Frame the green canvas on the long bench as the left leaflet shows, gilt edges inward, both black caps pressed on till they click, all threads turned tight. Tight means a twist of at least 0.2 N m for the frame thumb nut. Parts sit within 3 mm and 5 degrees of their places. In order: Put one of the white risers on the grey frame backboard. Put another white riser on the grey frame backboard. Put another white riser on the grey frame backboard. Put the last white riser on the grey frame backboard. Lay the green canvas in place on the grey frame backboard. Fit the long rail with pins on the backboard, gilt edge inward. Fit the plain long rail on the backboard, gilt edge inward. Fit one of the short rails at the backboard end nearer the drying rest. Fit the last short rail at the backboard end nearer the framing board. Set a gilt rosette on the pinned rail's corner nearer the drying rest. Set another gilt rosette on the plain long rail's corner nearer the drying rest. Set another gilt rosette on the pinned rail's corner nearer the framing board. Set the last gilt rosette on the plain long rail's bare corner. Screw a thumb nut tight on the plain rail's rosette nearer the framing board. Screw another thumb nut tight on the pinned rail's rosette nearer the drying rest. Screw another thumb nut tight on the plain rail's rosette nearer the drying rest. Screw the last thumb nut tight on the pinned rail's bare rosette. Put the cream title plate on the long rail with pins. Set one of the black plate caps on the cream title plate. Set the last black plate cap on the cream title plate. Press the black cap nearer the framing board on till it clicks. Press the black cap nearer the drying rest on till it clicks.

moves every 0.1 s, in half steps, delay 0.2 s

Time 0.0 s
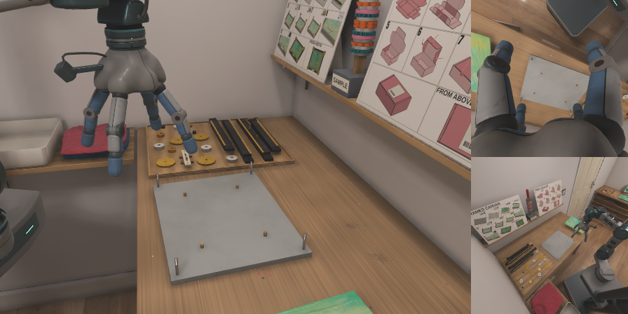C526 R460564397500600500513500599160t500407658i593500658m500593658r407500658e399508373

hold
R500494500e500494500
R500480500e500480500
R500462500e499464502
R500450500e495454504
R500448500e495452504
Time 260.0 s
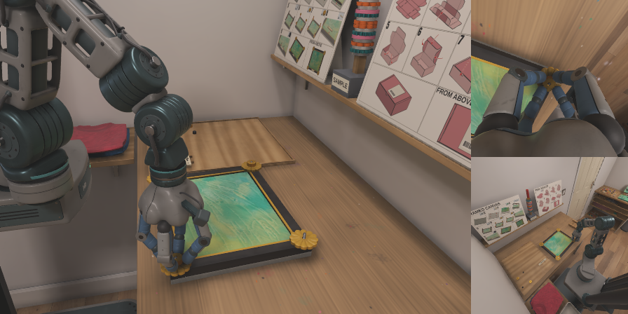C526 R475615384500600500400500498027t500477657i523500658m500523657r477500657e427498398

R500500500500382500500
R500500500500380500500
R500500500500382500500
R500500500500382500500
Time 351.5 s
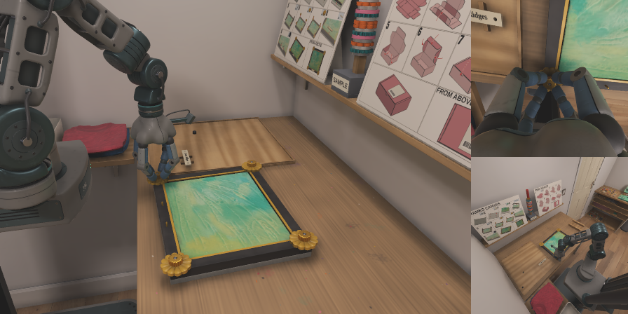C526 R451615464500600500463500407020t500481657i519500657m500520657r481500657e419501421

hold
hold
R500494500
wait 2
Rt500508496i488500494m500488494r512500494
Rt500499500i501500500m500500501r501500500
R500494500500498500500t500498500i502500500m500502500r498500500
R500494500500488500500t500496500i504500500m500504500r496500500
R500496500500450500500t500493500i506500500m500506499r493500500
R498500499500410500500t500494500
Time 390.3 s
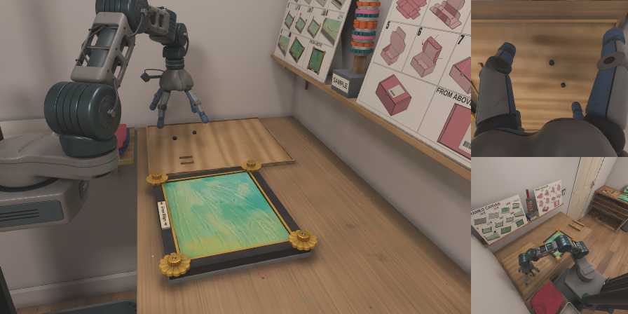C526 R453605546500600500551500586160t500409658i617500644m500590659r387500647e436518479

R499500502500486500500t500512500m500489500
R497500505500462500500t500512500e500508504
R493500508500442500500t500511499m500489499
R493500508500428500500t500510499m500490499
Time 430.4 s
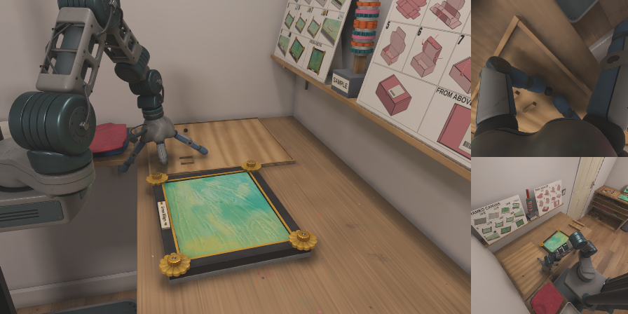C526 R448631505513599503476500597024t500479627i624500638m500521627r376500638e427513456

Rt500505500m500495500
Rt500504501m500496501
Rt500504501m500496501
Rt500499500i499500501m500500499r501500501
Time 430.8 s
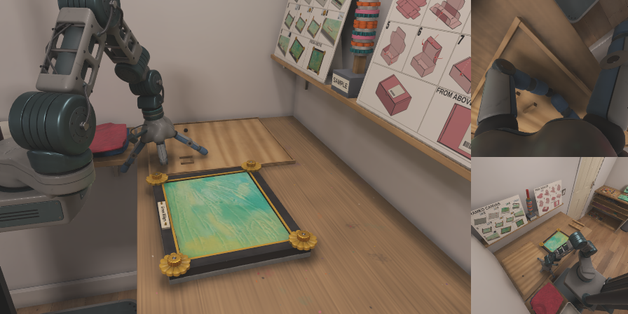C526 R448631505513599503476500597012t500485627i624500638m500516627r376500638e427513456

Rt500500498i494500506m500498497r506500505
Rr507500506
R500496500t500501500i493500506m500497499r507500506
R500490500i494500505r507500505
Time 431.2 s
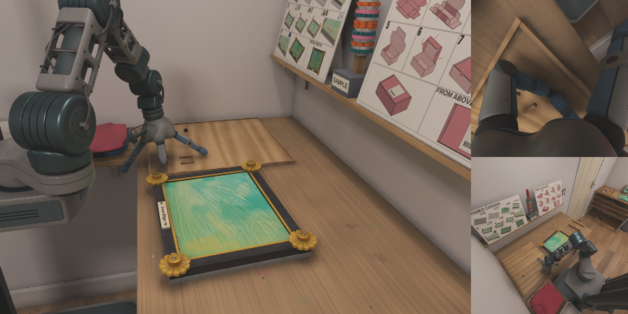C526 R448631505513599503476500597009t500486626i623500639m500515626r377500639e427513456

R502486501i495500504m500499500r507500505
R500484500i498500502r507500505
R500480500i501500500
R500478500r502500501
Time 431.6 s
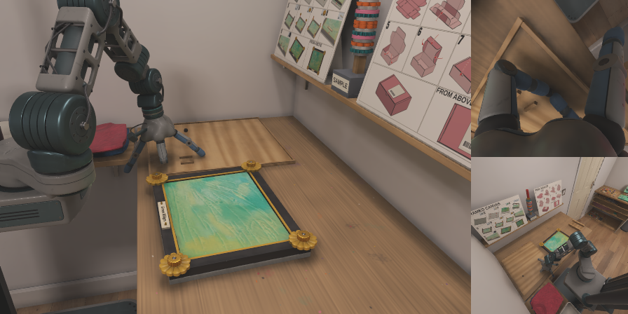C526 R448629505513599503476500597009t500486627i615500646m500514627r386500646e426512455

R500478500i502500498
R501482498
R500490500r498500499
hold
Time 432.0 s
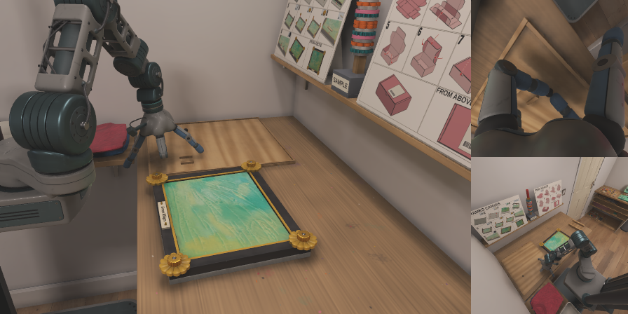C526 R448625505513599504476500597009t500486627i616500645m500515627r391500649e426510453

hold
hold
hold
R501470498
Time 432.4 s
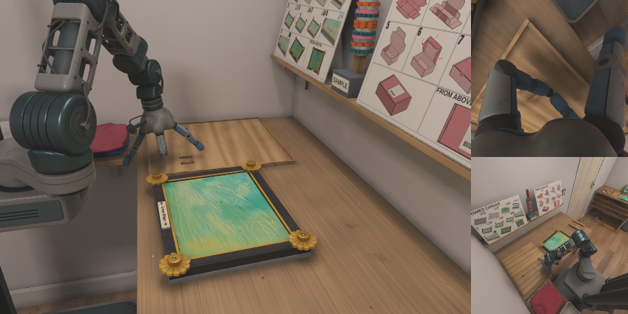C526 R448624505513599503476500597009t500486627i617500645m500515627r389500648e426509452

R501438494
R505426475
R510436453500498500500
R514460430
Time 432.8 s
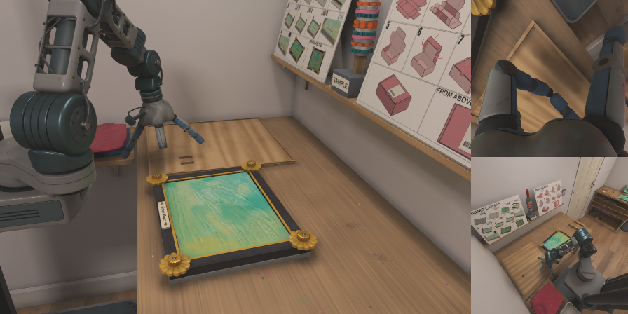C526 R448616504513599504476499597009t500486627i617500645m500515627r389500648e425507449

R517482416m500498499r501500501
R519496410i499500501r502500501
R519500410499498502500
R519500410
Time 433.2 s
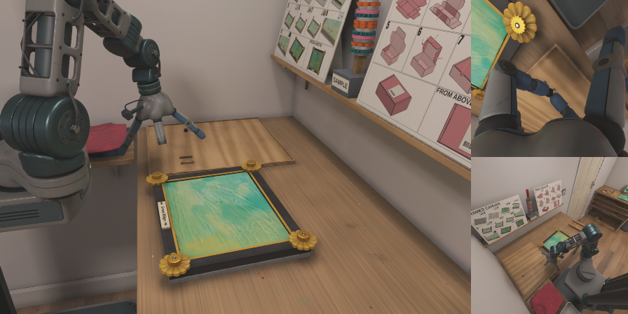C526 R451608487513599504475499597009t500486627i617500645m500515627r389500649e422500430

R520500408
R520500408498500499500t500502499m500498498r501500501e472494443
R519502410i498500501m500497498r503500502e469496448
R519500410i498500502r505500503
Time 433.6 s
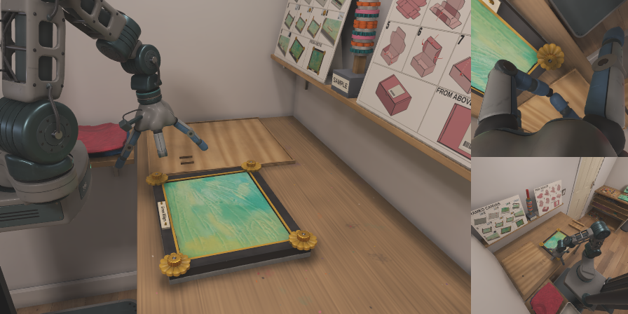C526 R455608467513599504474499596009t500486627i616500645m500514627r391500649e417498417

R520500408500498500500i497500502
R520500408i495500503r504500502
R519500410i496500502
R520500411i495500503r502500501
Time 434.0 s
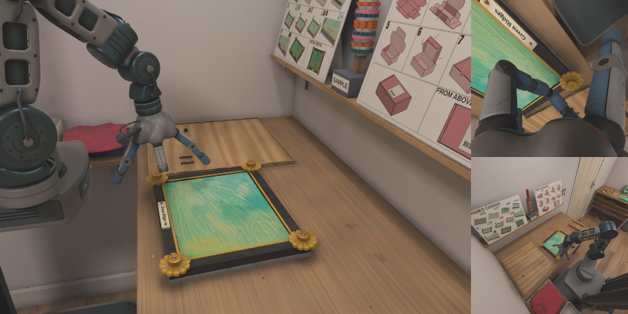C526 R458608450513599505472499596009t500487627i613500647m500514627r395500652e412497410

R519500410497498501500i494500504
R519500410i493500504r501500501
R519502410
R517512416
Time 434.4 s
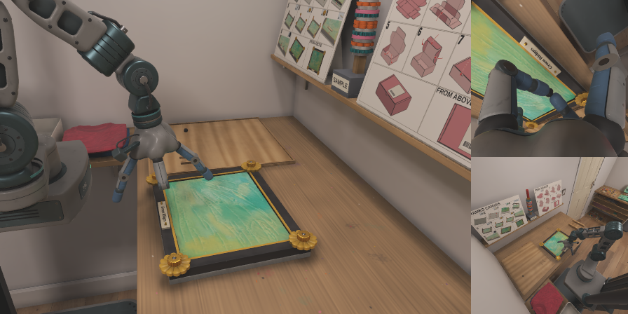C526 R462608431512599504471499596009t500487627i606500652m500514627r397500653e407496403

R515524428e507508488
R509534455e519510495
R504536481e526508503
R501524498e519504504
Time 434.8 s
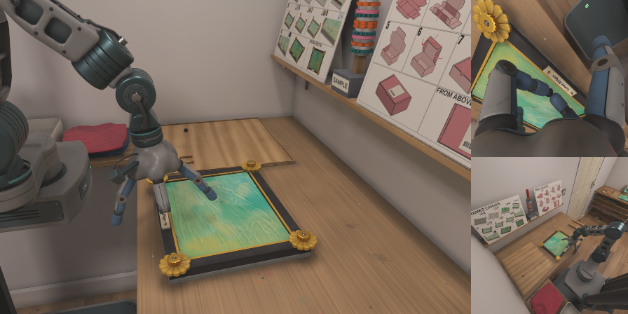C526 R465612415512599504471499596009t500487627i602500653m500514627r397500654e406497400

Ri502500499m500498499r499500499e507502504
R500500500t500501499i505500497r496500497
R500500500i506500496r494500496
R500500500500498500500i506500497r494500496
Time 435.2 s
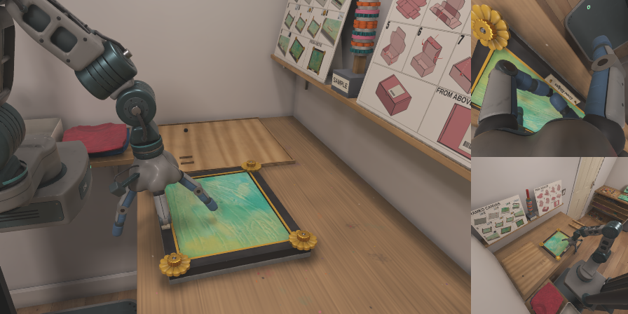C526 R465616414512599504471500596009t500487627i604500653m500514627r396500653e410498400

R500500500i504500498r495500497
hold
Ri502500499
hold
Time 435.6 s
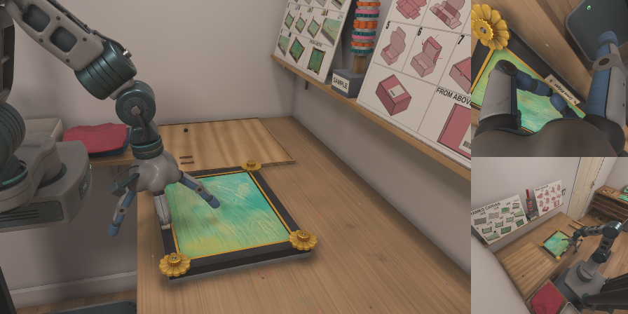C526 R465616414512599504470500596009t500486627i610500649m500514627r391500649e410498400

hold
R500512500i503500498r499500500
R498522499500502500500
R498524499i504500497
R500518500
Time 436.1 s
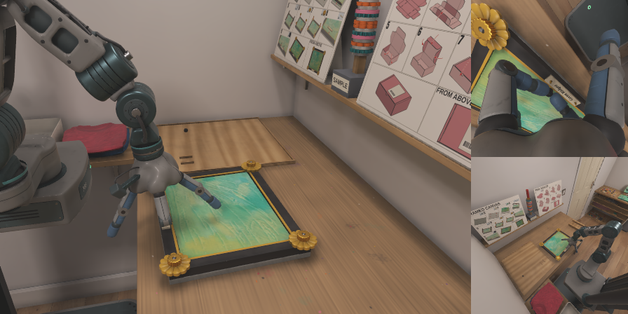C526 R465618414512599504471500596009t500486627i613500647m500514627r388500648e412499400

R500510500i503500498r499500499
hold
hold
Rr501500500
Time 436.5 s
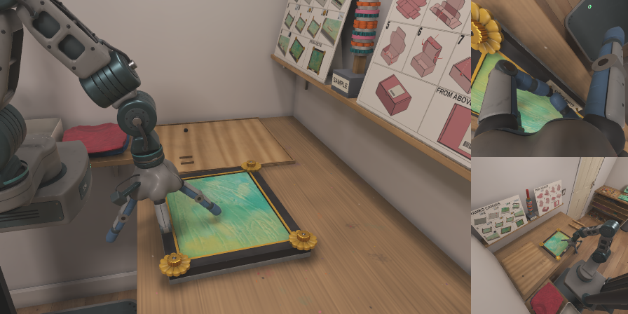C526 R465621414512599504471500596009t500486627i616500645m500514627r388500648e414499401

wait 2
R498504499
R497510501
R499512502
R500510500
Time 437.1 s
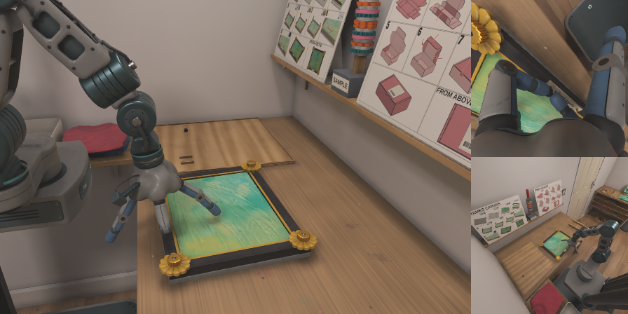C526 R465621414512599504471500596009t500486627i617500645m500514627r389500648e414499401

R500506500
hold
hold
R500502500500498500500
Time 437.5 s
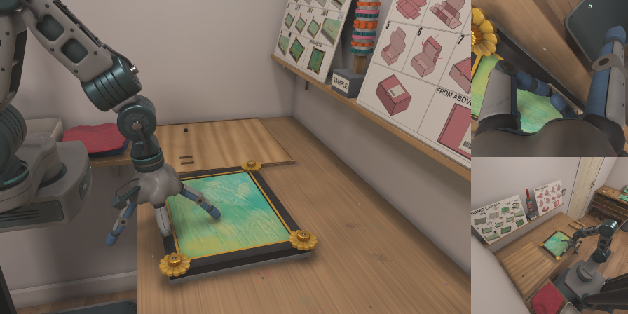C526 R465623414512599504471500596008t500487627i617500645m500514627r389500648e416500401

hold
Rm500498498r501500501
Ri499500501r502500502
Rt500502499i498500502r504500503
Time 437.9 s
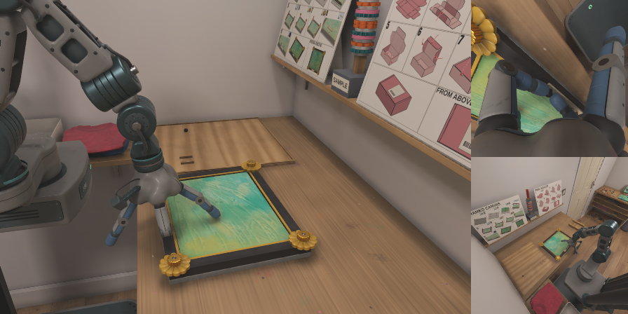C526 R465623414512599504470500596008t500487627i617500645m500514627r389500648e416500401

Ri497500502m500498498r505500503
Rt500501499i499500501m500499499r502500501
Rt500499500i502500499m500500501r497500498
Rt500497500m500502500
